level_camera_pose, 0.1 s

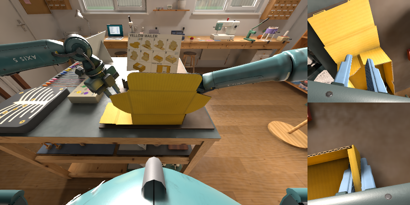R 127 367 409, -6 86 52, 100 5 3, 9. L -163 279 351, 24 96 14, 49 -25 84, 26. Base. Head 0 42. Camera 407, 0 67 74, 100 0 0
R532592352494586552600505503009 L459570338524596514549475584026 B500500500 E500500

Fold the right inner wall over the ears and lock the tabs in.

R533592353489585552599511503000 L449570337540590515570459559000
